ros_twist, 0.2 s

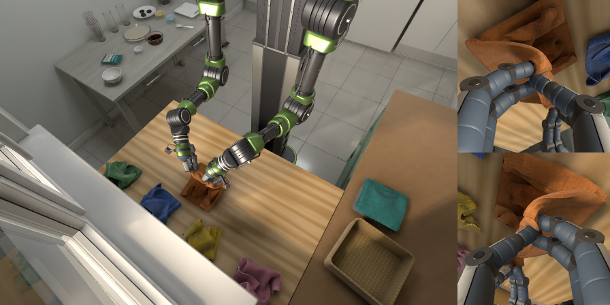R 546 -48 930, 15 29 -95, -83 -48 -27, 0, tips 0 -4 143, 12 7 146, -12 3 145. L 544 55 932, 14 -29 -95, 83 -49 28, 0, tips 0 4 142, 12 -9 145, -12 -4 144. Base. Camera 820 407 1833, -40 -35 -85, -57 82 -7

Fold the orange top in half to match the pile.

right_twist: {linear: {x: 0.065, y: 0.004, z: -0.057}, angular: {x: 0.05, y: -0.07, z: -0.05}}
right_gripper: {position: 0.000}
right_thumb: {thumb_x: 0.000, thumb_y: 0.000, thumb_z: 0.000}
right_index: {index_x: 0.000, index_y: 0.000, index_z: 0.000}
right_middle: {middle_x: 0.000, middle_y: 0.000, middle_z: 0.000}
left_twist: {linear: {x: 0.070, y: 0.004, z: -0.057}, angular: {x: -0.04, y: -0.08, z: 0.07}}
left_gripper: {position: 0.000}
left_thumb: {thumb_x: 0.000, thumb_y: 0.000, thumb_z: 0.000}
left_index: {index_x: 0.000, index_y: 0.000, index_z: 0.000}
left_middle: {middle_x: 0.000, middle_y: 0.000, middle_z: 0.000}
cmd_vel: {linear: {x: 0.000, y: 0.000}, angular: {z: 0.00}}
